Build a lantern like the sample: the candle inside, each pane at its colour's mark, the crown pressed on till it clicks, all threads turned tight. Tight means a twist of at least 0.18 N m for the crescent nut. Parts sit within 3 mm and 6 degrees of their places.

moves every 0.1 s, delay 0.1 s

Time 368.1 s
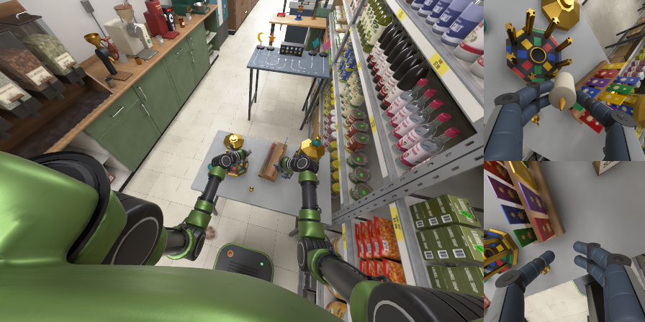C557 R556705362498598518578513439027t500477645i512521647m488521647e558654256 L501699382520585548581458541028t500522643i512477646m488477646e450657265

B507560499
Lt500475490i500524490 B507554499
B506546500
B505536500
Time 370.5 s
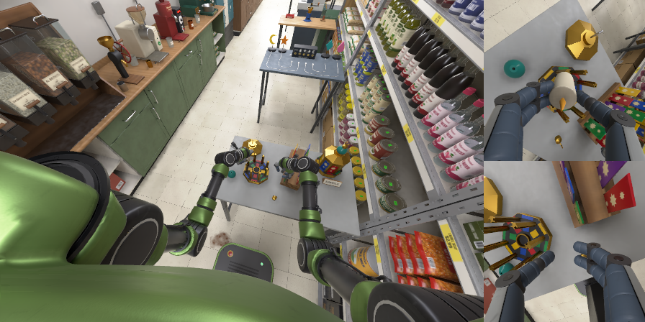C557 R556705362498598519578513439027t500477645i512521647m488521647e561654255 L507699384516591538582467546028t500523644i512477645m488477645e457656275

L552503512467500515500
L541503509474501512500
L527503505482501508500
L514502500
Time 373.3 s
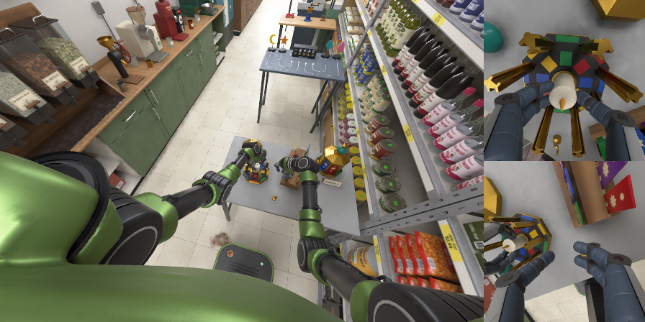C557 R558707363498599516580512441027t500477645i512521647m488521647e561653258 L524729388498600498586503552029t500523644i512477646m488477645e475638308

R540529522488479499500 Lt500502500i500498500m500498500
R539530520488480499500 Lt500503500i500497500m500497500
R529525514491485500500 Lt500504500i500496500m500496500
R517517506495491500500 L500495498t500505501i500495501m500495501
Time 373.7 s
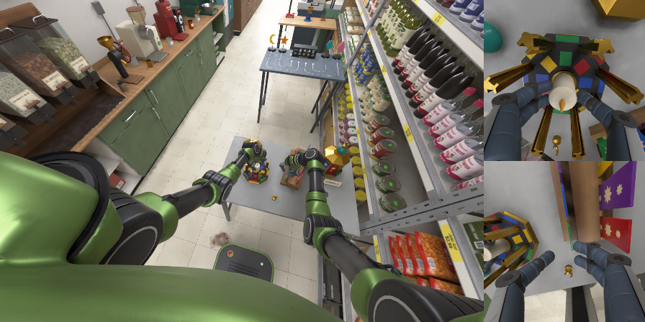C557 R569716369497600504590505458027t500477645i512521647m488521647e568643276 L524730387497600498586503552036t500527644i512474646m488473646e475638307

L499487497t500505501
L498474497
L496462497
L487457498502500501500i500499500m500499500
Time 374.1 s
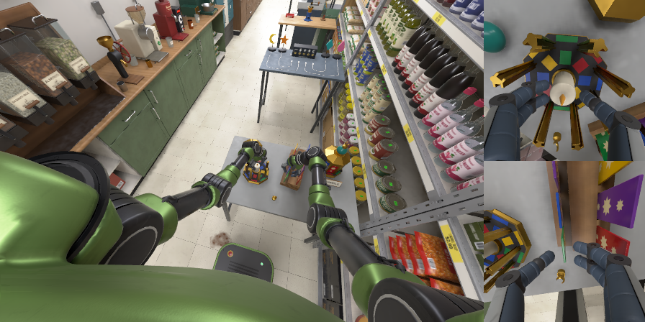C557 R571718369496600502592504461027t500477645i512521647m488521647e570641280 L524724387498600499586503552044t500531645i512470647m488470647e474641304

L473459498504501502500
L454468497507502504500
L436477495509502505500
L424483493511503505500
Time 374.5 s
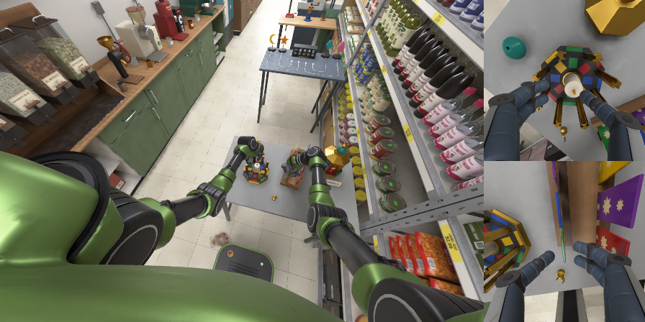C557 R571718369496600502592504461027t500477645i512521647m488521647e569641280 L513713386495600504586502551045t500531645i512469647m488469647e467647295

L417487492512503506500
L415488492513504506500
L415489492513504506500
L416489493513504506500
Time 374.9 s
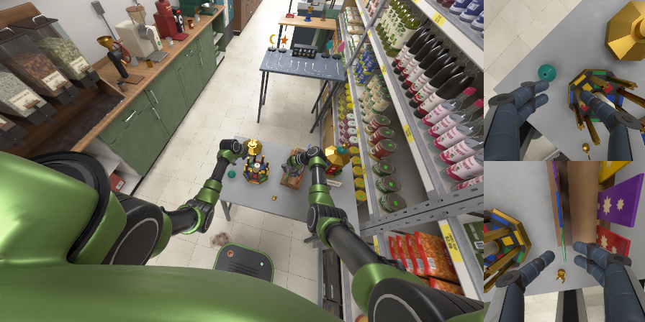C557 R572718369497600502592504461027t500477645i512521647m488521647e570641280 L488709385490598518588501547045t500531645i512469647m488469647e457654282

L416489493513504506500
L416489493513504506500
L415489493513504506500
L415489492513503506500
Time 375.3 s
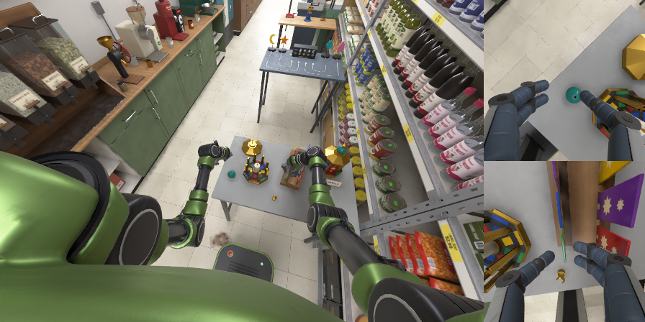C557 R571718369497600502592504461027t500477645i512521647m488521647e570641280 L461706383485594532590500543045t500531645i512469647m488469647e451656271

L416489492513503506500
L416489493513503505500
L416489493513504505500
L417490493513504505500
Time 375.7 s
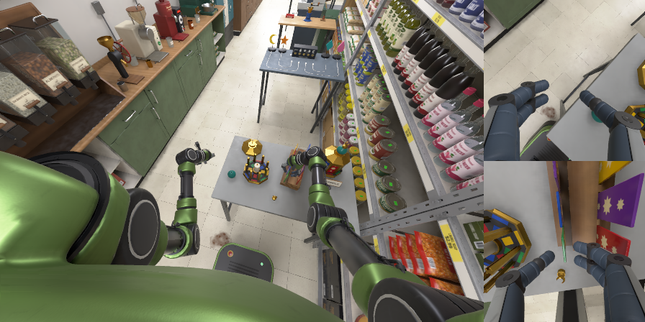C557 R572718370497600502592504461027t500477645i512521647m488521647e570641280 L436703381482588545592498540045t500531645i512469647m488469647e449657265

L419489493513504505500
L429491494511503505500
R500499499 L444492495509502504500
L464495497
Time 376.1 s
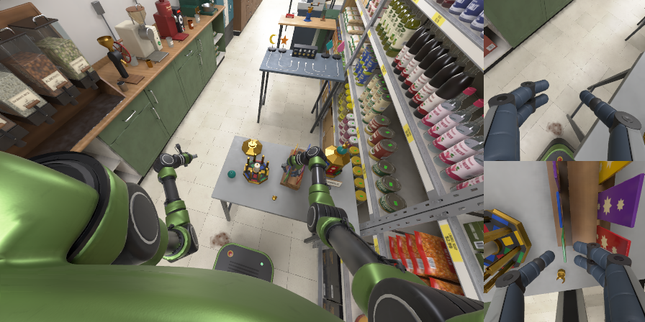C557 R572718370497600502592504461027t500477645i512521647m488521647e570641280 L413700379480581556593498536045t500531645i512469647m488469647e447657264

hold
L493498498
hold
L500499498501500500500
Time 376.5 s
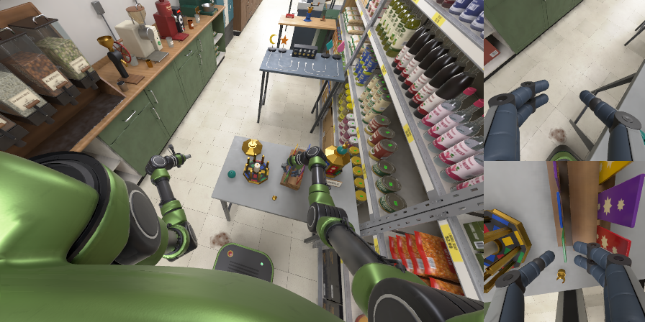C557 R572718370497600502592504461027t500477645i512521647m488521647e570640280 L408699379479579558593498536045t500531645i512469647m488469647e446657265

hold
hold
hold
hold
hold
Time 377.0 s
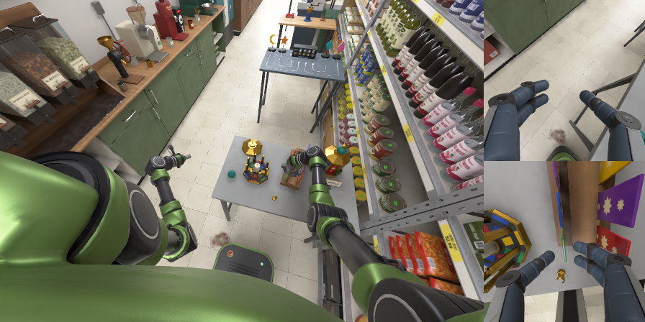C557 R572718369497600502592504461027t500477645i512521647m488521647e570641280 L408699379479578558593498536045t500531645i512469647m488469647e446657265

hold
R501499498 L501499499
hold
hold
L501499499
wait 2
R500506500t500505500i500495500m500495500
R499512500
R499514501500499500500t500505500i500494500m500494500
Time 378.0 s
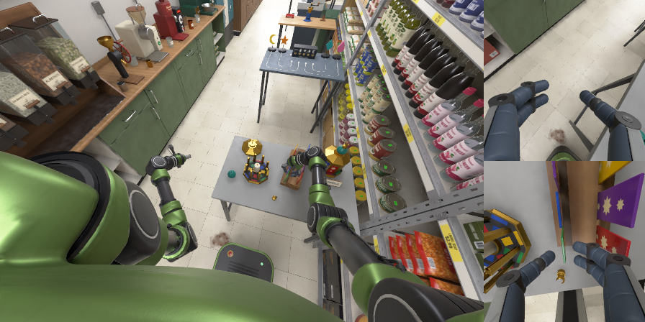C557 R572720370497600502592504461021t500480645i512519647m488519647e570640281 L408699379479578558593498536045t500531645i512469647m488469647e446657265

R499512501t500505500i500494500m500494500
R500507500t500505500i500494500m500494500
R500504499t500505500i500494500m500494500
Rt500505500i500494500m500494500
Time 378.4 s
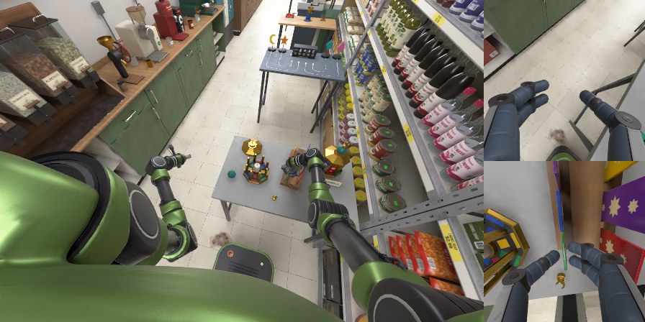C557 R571723370497600501592504462009t500486645i512512647m488512647e571639283 L408699379479578558593498536045t500531645i512469647m488469647e446657265

Rt500505500i500494500m500494500
Rt500505500i500494500m500494500
Rt500501500i500498500m500498500
Rt500516491i500487493m500487493
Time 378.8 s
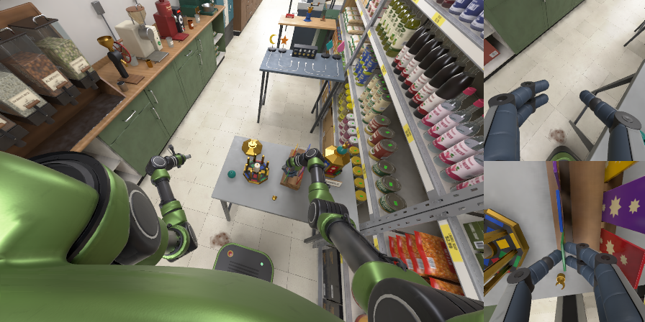C557 R572723370497600502592504462001t500489646i512508648m488508648e571638283 L408699379479578558593498536045t500531645i512469647m488469647e446657265

Rt500531478i500475484m500475484
R500495499t500540467i500467477m500467477
R500490499t500538469
R500484498500501500500t500537470
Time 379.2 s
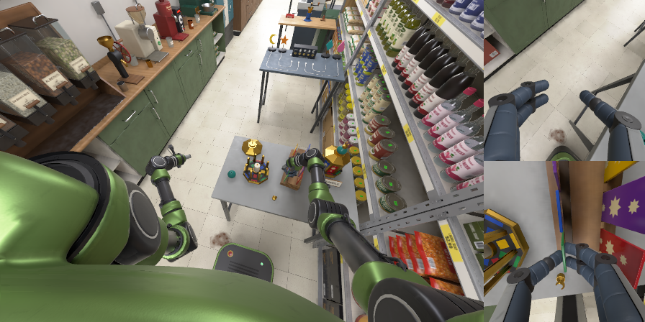C557 R572722370497600502592503462000t500492644i512506646m488506646e570639283 L408699379479578558593498536045t500531645i512469647m488469647e446657265

R498476498499502499500t500537471
R493461499499508498500
R486444500498515496500
R477430501496524494500
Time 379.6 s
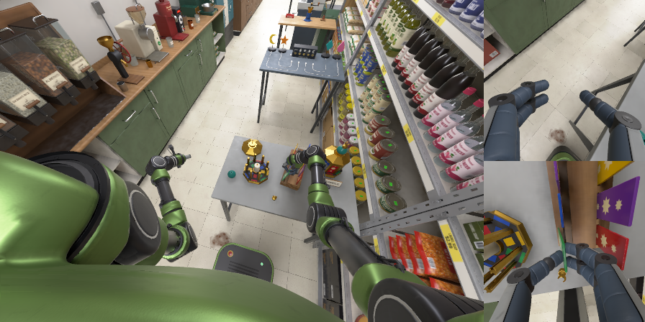C557 R570712370499600501590501456000t500493643i512506646m488506646e568642278 L408699379479578558593498536045t500531645i512469647m488469647e446657265

R468425500494530492500
R454434501493534491500
R444449503493535492500
R444469503493531494500
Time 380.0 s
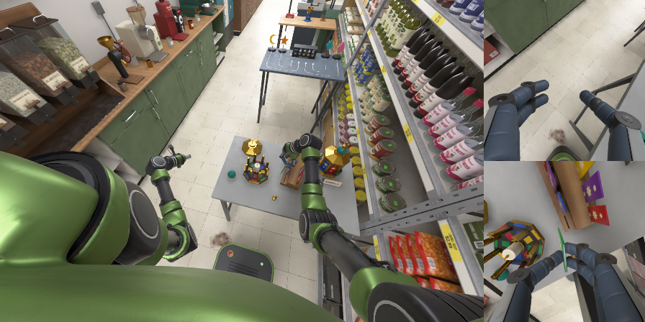C557 R559692371507600493571490430000t500493643i512506646m488506646e561644276 L408699379479578558593498536045t500531645i512469647m488469647e446657265

R452484503495524496500
R469493501497515498500
hold
R495499499
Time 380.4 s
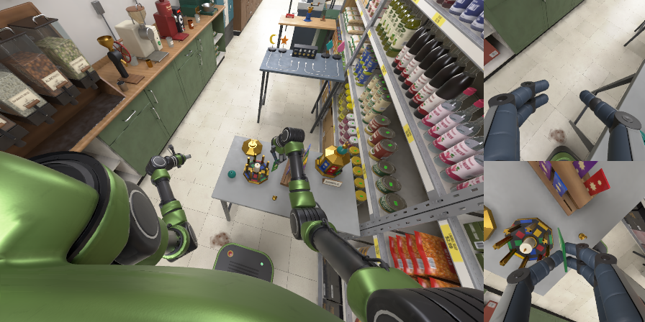C557 R547688371509599487554484417000t500493643i512506646m488506646e556643278 L409700379479579558593498536045t500531645i512469647m488469647e446657265

R499499498500501500500
Rt500536472i500467478m500467478
hold
R499500499
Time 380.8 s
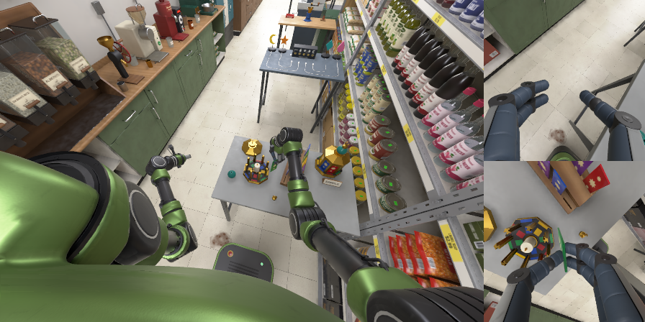C557 R546688371509599487553484417000t500493643i512506646m488506646e555643278 L408699379479578558593498536045t500531645i512469647m488469647e446657265

R491500500
R481500502501500501500
R470500503
R465501504502500502500
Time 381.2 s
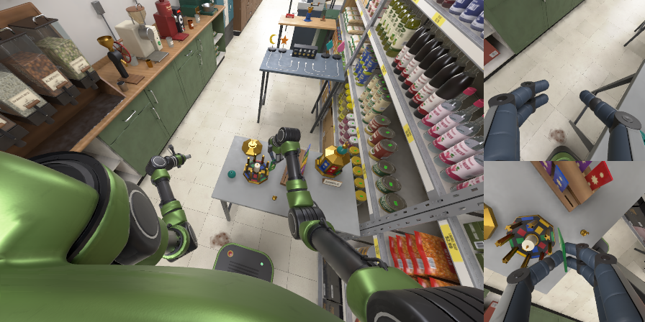C557 R542688372508599487553485417000t500493643i512506646m488506646e553642279 L408699379479578558593498536045t500531645i512469647m488469647e446657265

R469504503
R479507502
R489511500
R496513500
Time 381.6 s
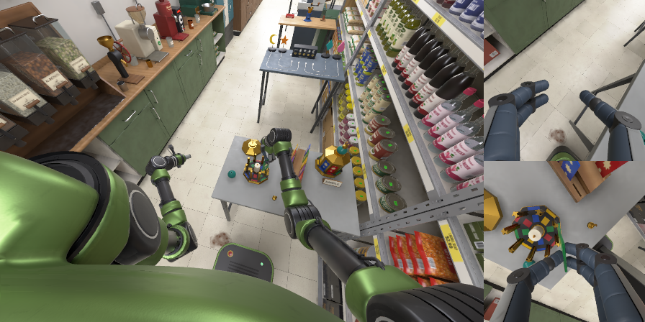C557 R534690373507599488553486417000t500493643i512506646m488506646e551642279 L408699379479579558593498536045t500531645i512469647m488469647e446657265

R499514499
R500513499
R500510498
R500508498
